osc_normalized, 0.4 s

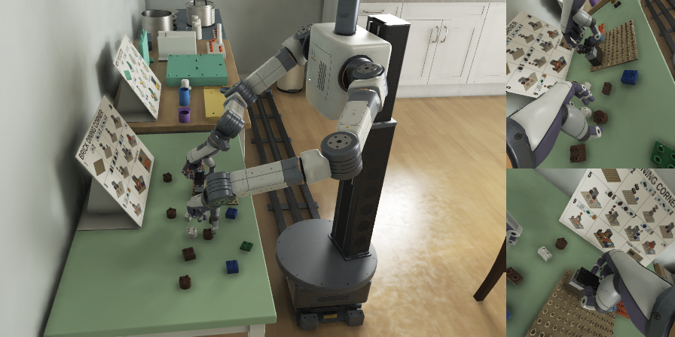R 580 103 70, 1 4 -100, 97 -24 0, 16, tips 16 25 107, 17 68 107, 6 45 62, -10 43 56, -22 42 51. L 598 310 50, 0 0 -100, -29 96 0, 53, tips 15 -13 124, 23 -81 125, 6 -81 125, -10 -40 66, -21 -39 59. Base. Camera 807 1355 918, -27 -80 -53, -95 30 3

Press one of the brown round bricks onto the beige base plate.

[0.000, 0.000, 0.000, 0.000, 0.000, 0.000, 0.99, 0.000, 0.000, 0.000, 0.000, 0.000, 0.000, 0.000, 0.000, 0.000, 0.000, 0.000, 0.000, 0.000, 0.000, 0.000, 0.001, 0.009, -0.016, 0.000, 0.000, 0.000, -0.10, 0.000, 0.000, 0.000, 0.000, 0.000, 0.000, 0.000, 0.000, 0.000, 0.000, 0.000, 0.000, 0.000, 0.000, 0.000, 0.000, 0.000, 0.000]
